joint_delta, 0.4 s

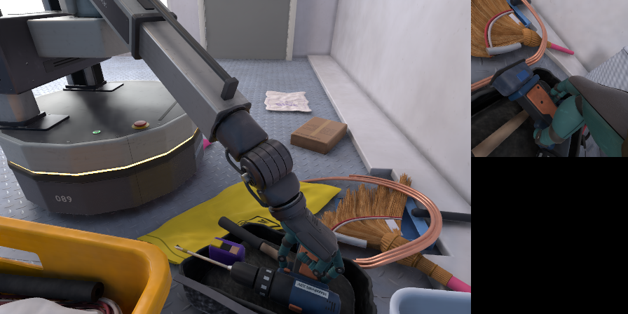R joints 42 63 254 17 -33 -47, 624 -474 103, -12 -15 -98, 98 -18 -10, 63, tips 15 6 123, 25 84 123, 7 83 123, -8 30 72, -16 31 63. Torso joints 141. Camera 535 -839 559, -11 86 -50, 99 12 -1

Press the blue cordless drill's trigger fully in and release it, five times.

R501500500501500498485t501512499i499492500m500496499r500499497l500499496
